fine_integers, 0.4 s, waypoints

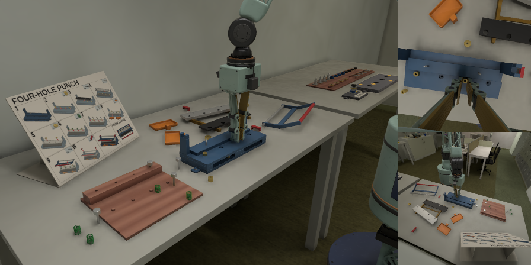R 406 -503 60, 0 0 -100, -100 0 0, 14. Base. Camera 1211 102 486, -66 -65 -39, -70 71 0
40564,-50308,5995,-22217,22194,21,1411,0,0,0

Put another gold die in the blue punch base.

40565,-50314,5718,-22146,22256,70,2951,-45,0,-3
